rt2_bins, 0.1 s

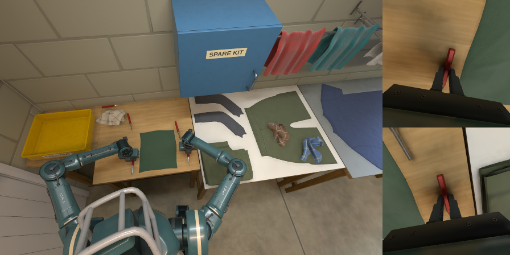R 493 -211 16, 1 0 -100, 2 -100 0, 14. L 466 143 15, 0 1 -100, 0 -100 -1, 14. Base. Camera 80 -176 1080, 49 -6 -87, -8 -100 2

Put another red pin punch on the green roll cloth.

0 128 128 135 128 128 128 233 128 128 134 128 128 128 233 128 128 128
